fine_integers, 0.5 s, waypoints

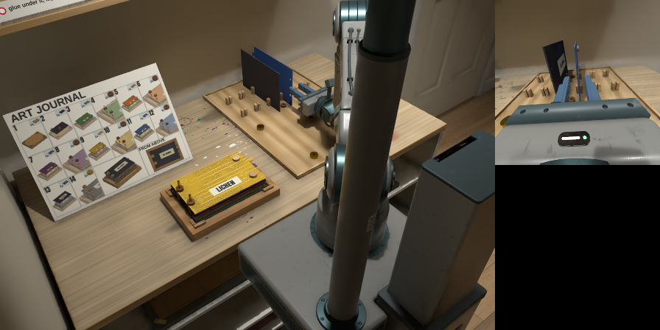R 614 -301 90, 100 0 0, 0 -100 -1, 28. Base. Camera -355 493 863, 64 -39 -66, -56 -83 -5
61405,-30112,8953,-22161,14,-22156,2771,0,0,0

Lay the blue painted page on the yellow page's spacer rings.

64801,-30130,7892,-22167,22,-22124,2771,-1,0,-3
